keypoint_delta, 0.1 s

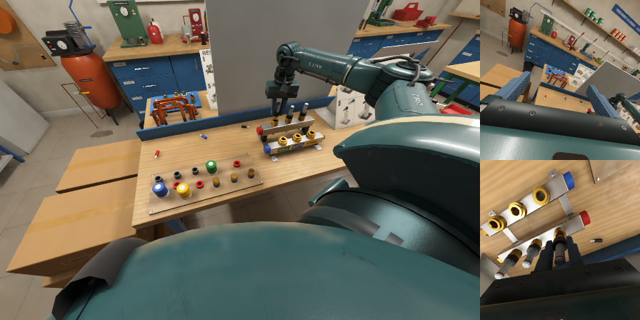R 153 376 582, -1 100 0, -100 -1 -6, 26. L -375 9 119, -16 23 96, 94 -25 22, 110. Base. Head -35 50. Camera 518, 0 76 65, 100 0 0

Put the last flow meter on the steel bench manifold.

R501509499474499499524499502 L500500500 B500500500 E501500
